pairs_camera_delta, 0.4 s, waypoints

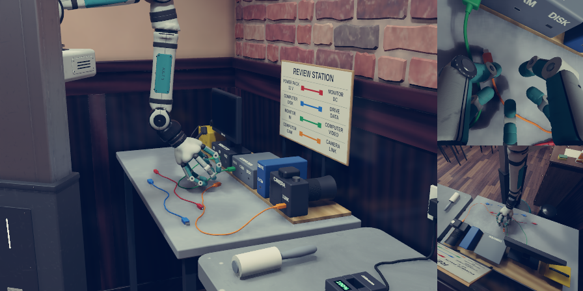R -30 99 1649, 63 73 25, -16 43 -89, 47, tips 0 -31 147, 30 -10 147, 18 25 146, -19 26 147, -30 -10 147. Base. Camera 550, -1 -97 -24

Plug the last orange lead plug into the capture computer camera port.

position x=-2 y=-3 z=+0 rotation rx=-0.4 ry=-8.9 rz=-2.2 grip=-4 thumb thumb_x=+0 thumb_y=+1 thumb_z=+0 index index_x=-2 index_y=+0 index_z=+0 middle middle_x=-1 middle_y=-2 middle_z=+0 ring ring_x=+1 ring_y=-1 ring_z=+0 little little_x=+1 little_y=+1 little_z=+0 | base forward=+0 left=+0 turn_left=+0.0
